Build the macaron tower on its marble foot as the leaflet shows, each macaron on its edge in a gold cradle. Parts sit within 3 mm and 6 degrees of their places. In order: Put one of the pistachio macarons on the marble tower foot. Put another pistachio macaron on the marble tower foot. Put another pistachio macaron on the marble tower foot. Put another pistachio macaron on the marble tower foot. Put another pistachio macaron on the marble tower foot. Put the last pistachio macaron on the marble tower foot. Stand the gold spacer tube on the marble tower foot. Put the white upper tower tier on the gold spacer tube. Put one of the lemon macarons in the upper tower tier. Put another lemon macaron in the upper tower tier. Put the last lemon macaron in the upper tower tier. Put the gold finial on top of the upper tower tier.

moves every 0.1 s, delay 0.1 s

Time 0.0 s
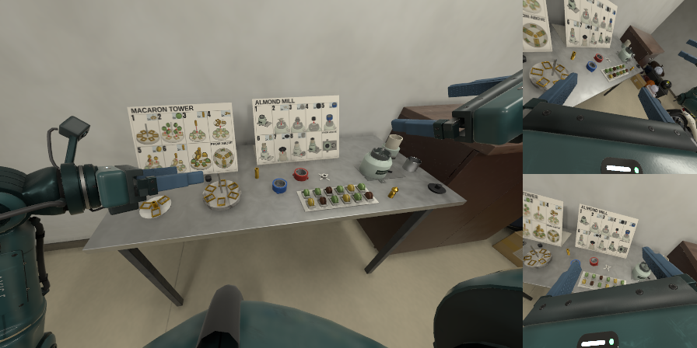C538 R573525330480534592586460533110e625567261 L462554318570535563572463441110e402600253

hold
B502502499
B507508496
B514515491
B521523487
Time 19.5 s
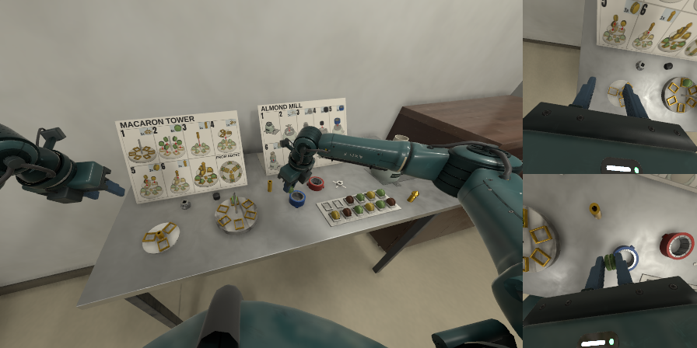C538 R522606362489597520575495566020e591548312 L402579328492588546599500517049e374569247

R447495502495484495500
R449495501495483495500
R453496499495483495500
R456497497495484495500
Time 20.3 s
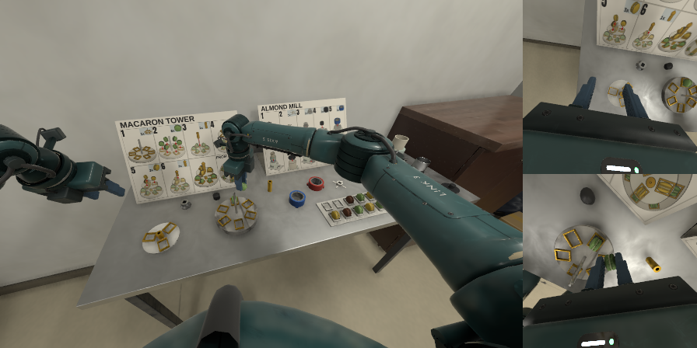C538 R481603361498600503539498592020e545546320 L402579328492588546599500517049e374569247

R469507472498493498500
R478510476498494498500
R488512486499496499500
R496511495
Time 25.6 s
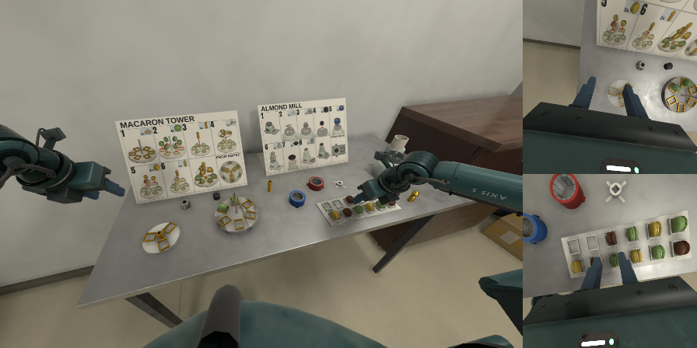C538 R584609349490592539597500525030e629543267 L402579328492588546599500517049e374569247

hold
hold
hold
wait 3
R500508500
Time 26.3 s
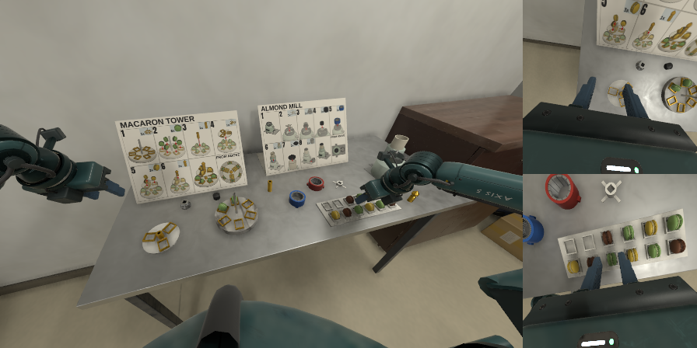C538 R585609349490592539597500524030e629543266 L402579328492588546599500517049e374569247

R500516500500501501500
R500520500
R500519501
R500517500
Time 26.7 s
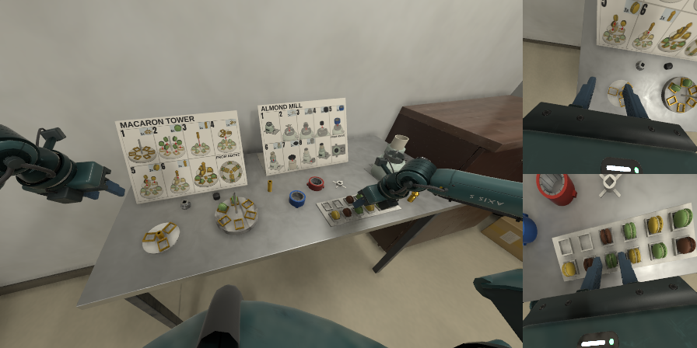C538 R585615349490592539597501523030e629544267 L402579328492588546599500517049e374569247

R499512500
R500506500
R500502500
hold
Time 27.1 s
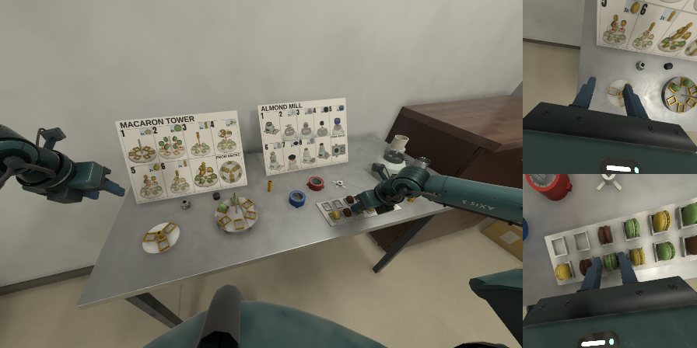C538 R585619349490591539597500523030e628545268 L402579328492588546599500517049e374569247

hold
R500500500500500500489
hold
hold
hold
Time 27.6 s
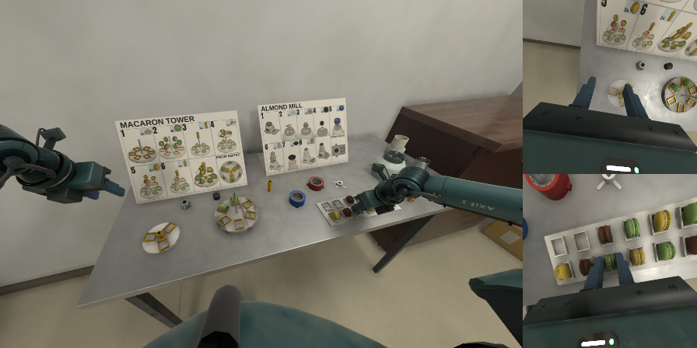C538 R585619349490591539597500524020e628545268 L402579328492588546599500517049e374569247

hold
hold
R500490500
R498481500
R487476501499504500500
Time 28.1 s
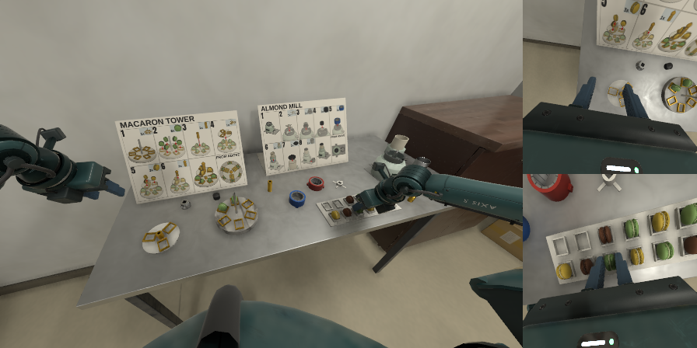C538 R585617349490591539597500523020e628545268 L402579328492588546599500517049e374569247

R473479502496509501500
R459485503495513501500e487503532
R450490503494516501500e480504542
R445492504493517502500e474504547
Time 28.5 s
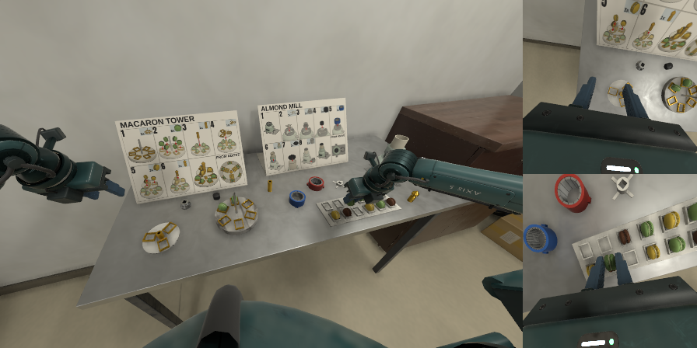C538 R572609350494593535599503510020e626545274 L402579328492588546599500517049e374569247

R444493503493517502500
R444494503493517502500
R444494503493517502500
R444495502493517502500
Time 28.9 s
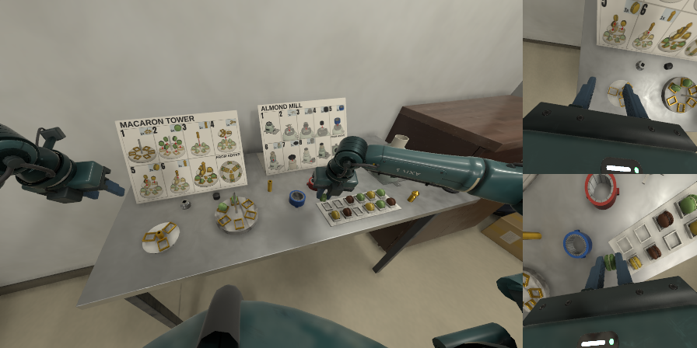C538 R549606352499597526599506485020e613547294 L402579328492588546599500517049e374569247

R443496502493518502500
R443497502493518502500
R443498502493517503500e448502529
R443499503493517503500e448500524
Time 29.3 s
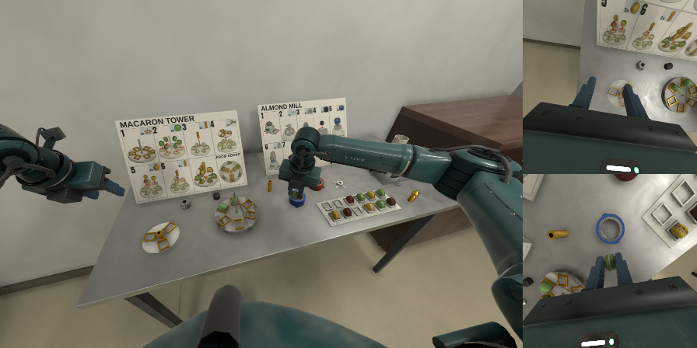C538 R525605353501599515591505460020e594549310 L402579328492588546599500517049e374569247

R443500503493517502500
R444501502493517502500
R446501501494516502500
R454503501495514502500
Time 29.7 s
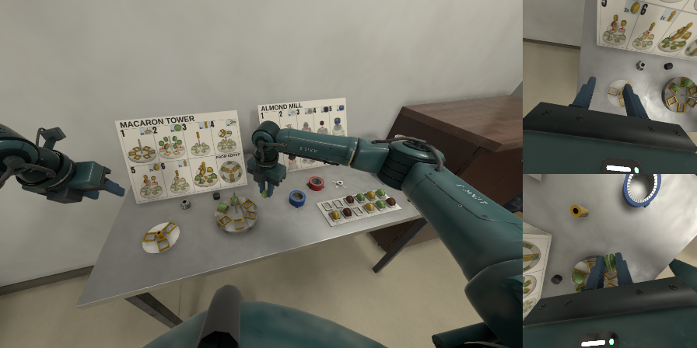C538 R502605354500600504579502438020e571550318 L402579328492588546599500517049e374569247

R464506501496511502500
R480510501498506501500
R492511501499502501500
R499507501
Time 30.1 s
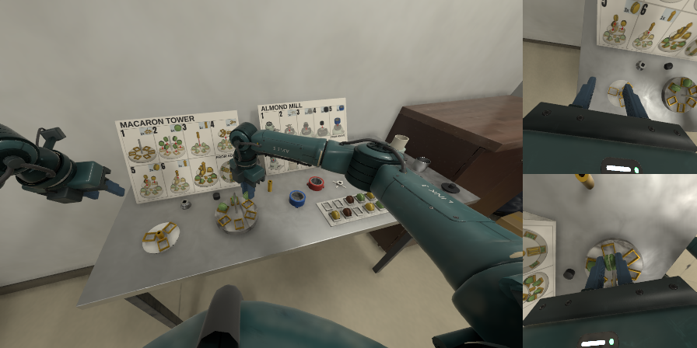C538 R489608354499600499570500428020e555552320 L402579328492588546599500517049e374569247

hold
hold
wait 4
R501506501
R501511501500501499500
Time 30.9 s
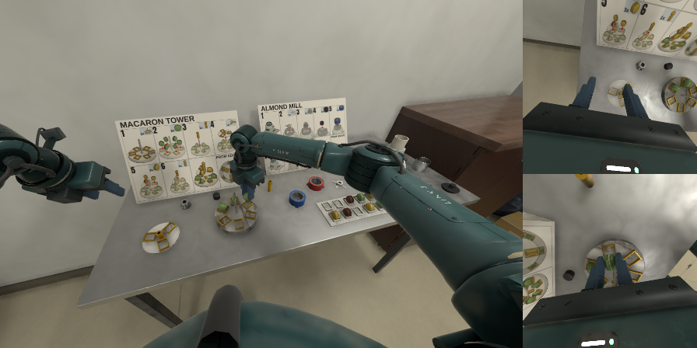C538 R489609355498600499570500428020e555553320 L402579328492588546599500517049e374569247

R500513501
R499510500
R500508500
R500507500
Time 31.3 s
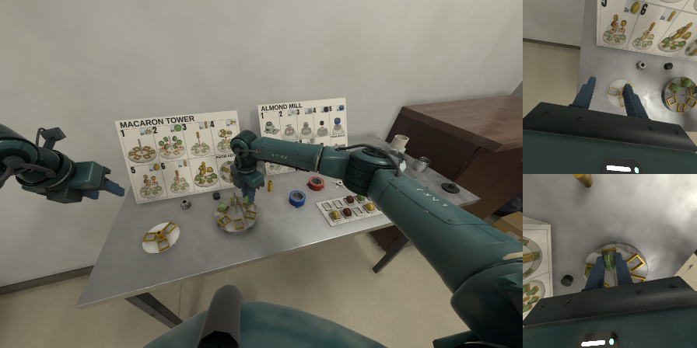C538 R489614355499600499569499428020e554555319 L402579328492588546599500517049e374569247

R500505500
R500502500500500500510
R500500500
hold
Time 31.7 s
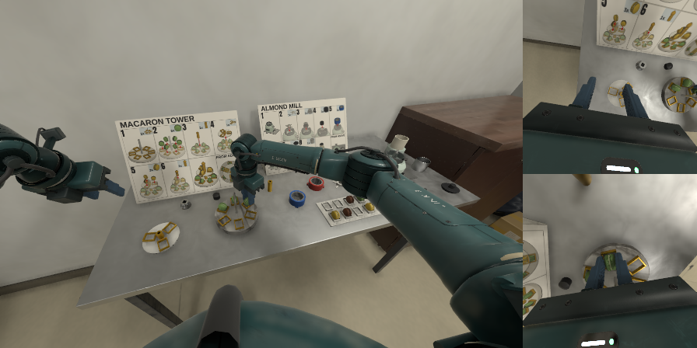C538 R489616355499600499569500428023e554556319 L402579328492588546599500517049e374569247

hold
hold
hold
R500491500
R503483500501499500500
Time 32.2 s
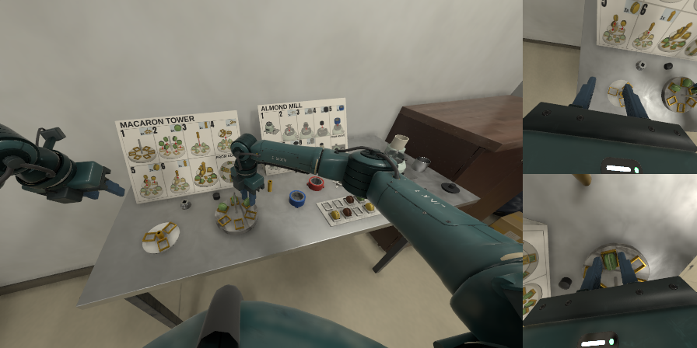C538 R489615355499600499569499428030e554556319 L402579328492588546599500517049e374569247

R515482502502496500500
R529487503503492499500
R543493504505488499500
R550498505506486498500
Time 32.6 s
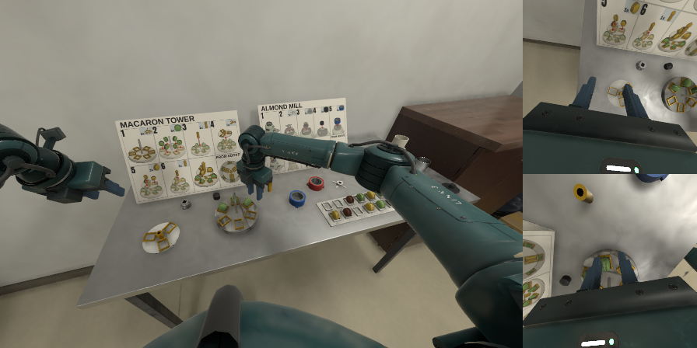C538 R497609356500600503575502433030e561553319 L402579328492588546599500517049e374569247

R553501506506485498500 L500500500
R553501505506485498500
R554500505506485498500
R554500505506485498500
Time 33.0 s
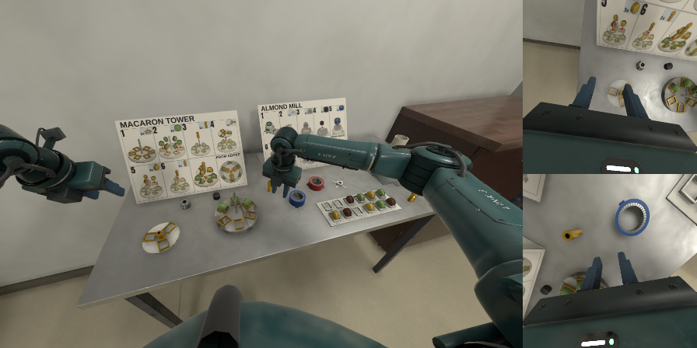C538 R519609358501599512587505451030e581551315 L402579328492588546599500517049e374569247

R553501505507485498500
R552501505507485498500
R552500505506485498500
R553500505506485498500
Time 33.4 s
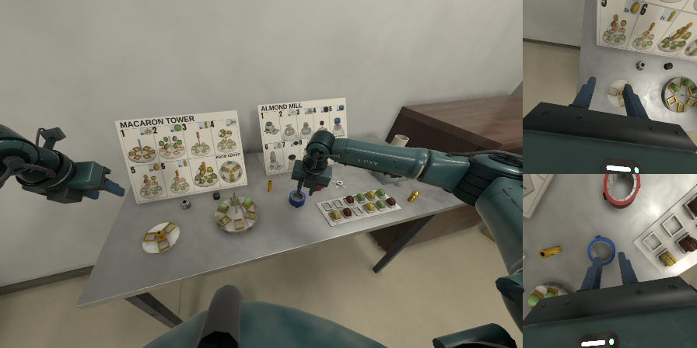C538 R542609360500597523596507472030e600550306 L402579328492588546599500517049e374569247

R553500505506485498500
R553500505506485498500
R552500505506485498500
R552501504507485498500
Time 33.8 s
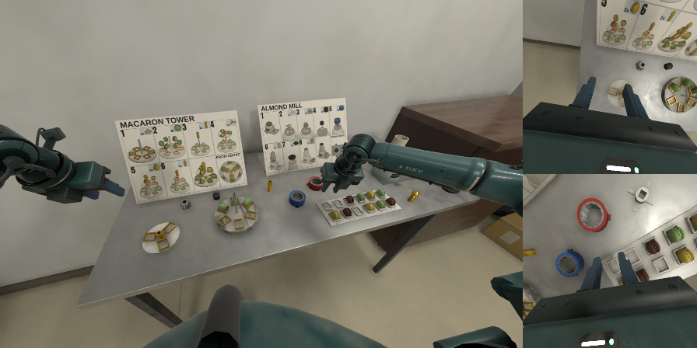C538 R564609361497595531600505494030e615548292 L402579328492588546599500517049e374569247

R551501504507486498500
R548500504506486498500
R541500504505488499500
R533500503504490499500
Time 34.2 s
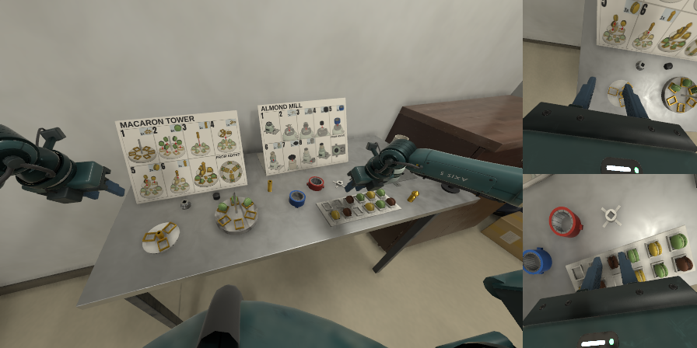C538 R584609363492592539599502515030e624546279 L402579328492588546599500517049e374569247

R524500502503493499500
R516500502502496499500
R507500501
R502500500
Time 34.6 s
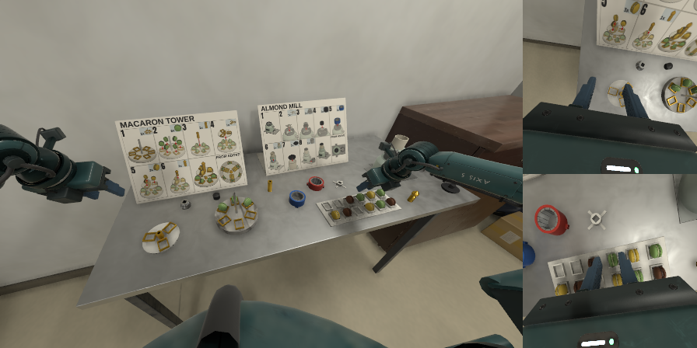C538 R594609364490590542597500524030e626545273 L402579328492588546599500517049e374569247

R500500500500500500500
hold
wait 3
R500508500
R499515500500499500500
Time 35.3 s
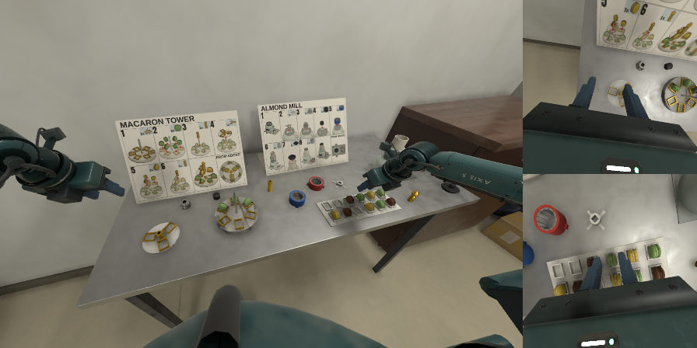C538 R594609364490590542597500524030e626545273 L402579328492588546599500517049e374569247

R499520500
R499519500e498501505
R500516500
R501511500
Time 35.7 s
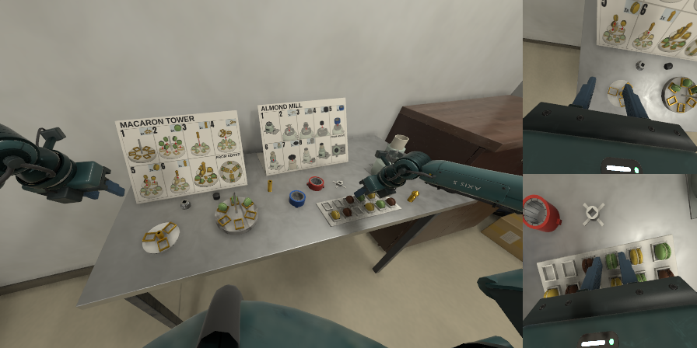C538 R593617364489590542597500524030e626546274 L402579328492588546599500517049e374569247

hold
R500502500
hold
R500500500500500500489
hold
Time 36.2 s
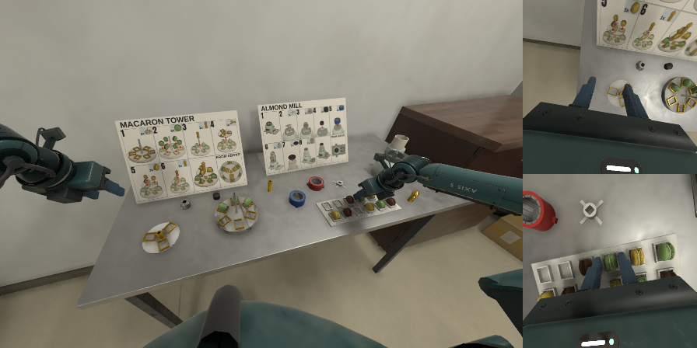C538 R594619364489590542597500524030e625546275 L402579328492588546599500517049e374569247

hold
hold
hold
hold
R500491500
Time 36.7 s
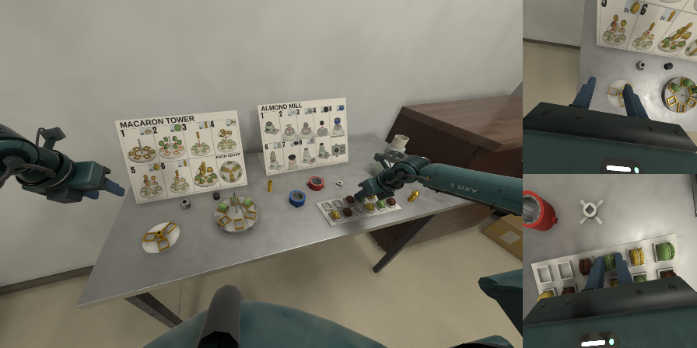C538 R594619364489590542597500524020e625546275 L402579328492588546599500517049e374569247

R498482499
R489477495499503500500
R479478490497506500500
R466483485496509501500
